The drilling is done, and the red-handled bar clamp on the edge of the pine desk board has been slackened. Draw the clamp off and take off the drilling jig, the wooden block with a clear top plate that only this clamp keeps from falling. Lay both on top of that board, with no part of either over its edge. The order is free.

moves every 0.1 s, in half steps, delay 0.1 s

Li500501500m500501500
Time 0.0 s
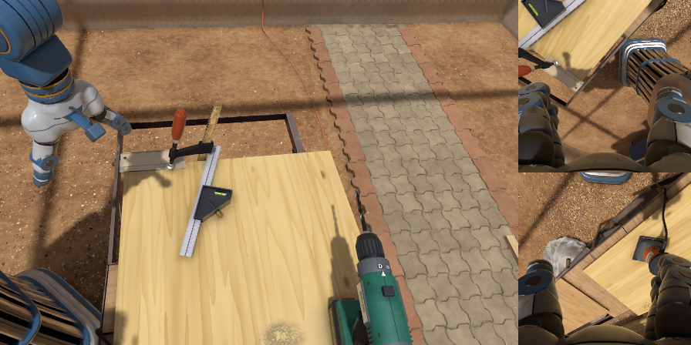C555 R441597218500600500557500582114t500428616i515570617m485570617e365530219 L442609333500600500443500418115t500572616i515429617m485429617e381510349

L501506504494494501500t500495500i500506500m500506500
L502514511485484501500t500488500i500512500m500512500
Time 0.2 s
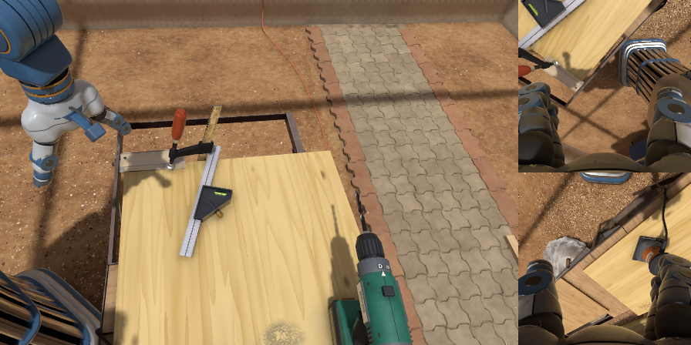C555 R441597218500600500557500582114t500428616i515570617m485570617e365530219 L442610333500600499443499418115t500572616i515430617m485430617e381510349

L505526524477472503500t500488500i500511500m500511500
L508536539466460505500t500489499i500511499m500511499
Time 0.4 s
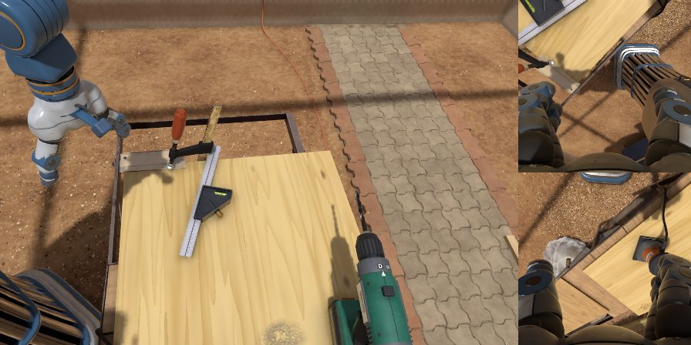C555 R442597218500600500557500582114t500428616i515570617m485570617e365530219 L442612334499600492450493414105t500565617i515437618m485437618e382510349

L511542550460454505500t500490499i500511499m500511499
L515548561462454504500t500489500i500511500m500511500e583522462
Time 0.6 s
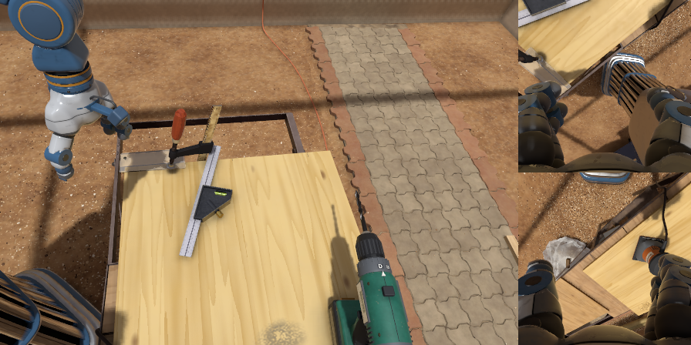C555 R441597218500600500557500582114t500428616i515570617m485570617e365530219 L443616339499598478465479409093t500559616i515443618m485443618e386510346

L517552568465458502500t500488500i500512500m500512500
L516556573463458502500t500488500i500512500m500512500
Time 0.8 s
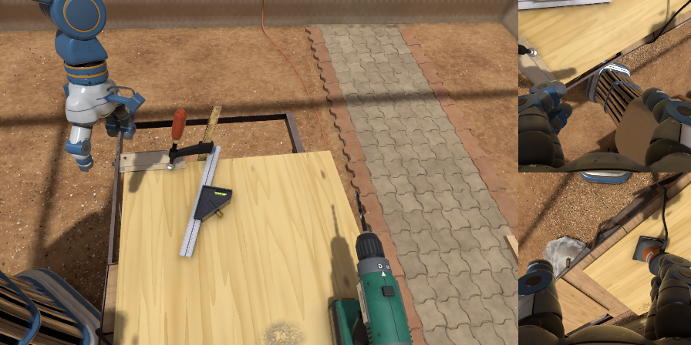C555 R442597218500600500557500582114t500428616i515570617m485570617e365530219 L444622346502594465482466408081t500553616i515449617m485449617e395512341

L519564580461454501500t500498500i500502500m500502500
L519570586458452503500t500489499i500509499m500509499
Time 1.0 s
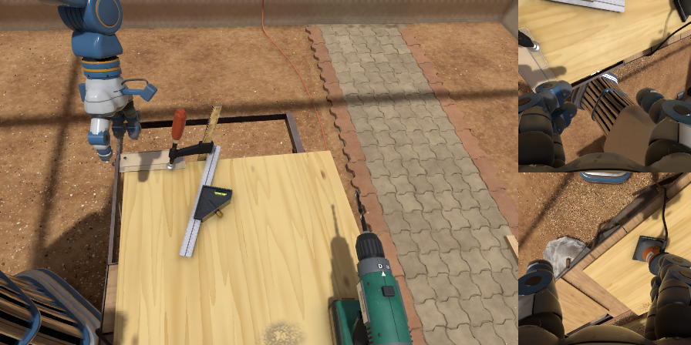C555 R442597218500600500557500582114t500428616i515570617m485570617e365530219 L447630357510586450501450413067t500546616i515456617m485456617e412524344

L522578593460454503500t500496500i500504500m500504500
L522588600465458502500t500493499i500506499m500506499
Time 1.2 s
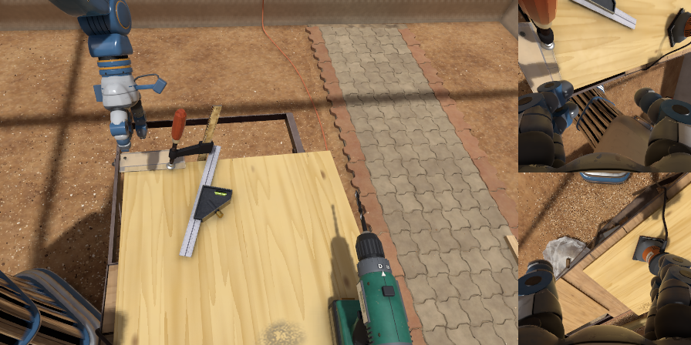C555 R442597218500600500557500582114t500428616i515570617m485570617e365530219 L449639367518578440516438424060t500542616i515459617m485459617e422538353

L523594598475470500500t500485497i500513498m500513498
L523598589488486499500t500500501i500500501m500500501
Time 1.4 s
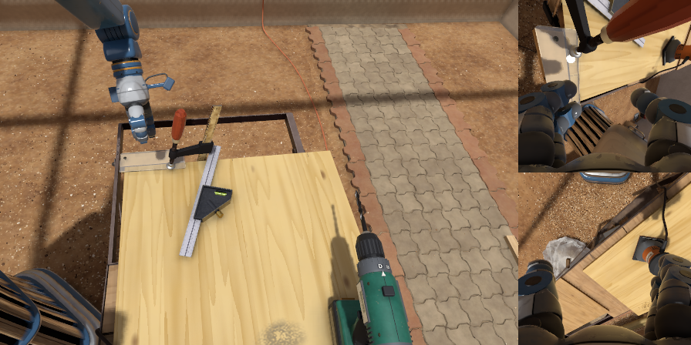C555 R442597218500600500557500582114t500428616i515570617m485570617e365530219 L451647376524573436524432431057t500541616i515461617m485461617e425546358

L519592568t500503501i500498501m500498501
L517580543t500507501
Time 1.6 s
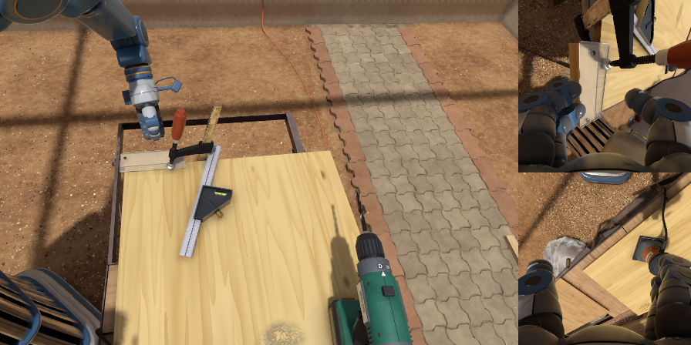C555 R442597218500600500557500582114t500428616i515570617m485570617e365530219 L453658385526571434526429434049t500536615i515465617m485465617e427561366

L512560519
L508540502
